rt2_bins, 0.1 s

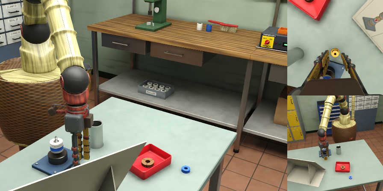R 425 -515 56, 0 -1 -100, 3 -100 1, 45. Camera 789 -1364 704, -17 89 -42, 98 19 2

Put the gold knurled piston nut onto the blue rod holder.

0 128 128 122 128 127 128 218
